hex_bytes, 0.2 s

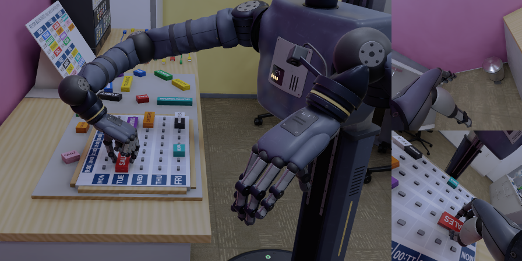R -171 593 973, 0 100 0, 100 0 1, 15, tips 15 26 124, 16 68 125, 7 45 63, -10 42 56, -22 41 51. L 122 362 505, 0 100 0, 88 0 48, 96, tips 15 12 123, 21 -106 124, 4 -106 125, -13 -107 122, -28 -104 102. Base. Camera 638, 1 46 89, 100 -3 0

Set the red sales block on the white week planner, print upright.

80580780C800800800FE580B7D680E7F882A810800800800800800800800800800800800800800800800000800800800800800800800800800800800800800800800800800800
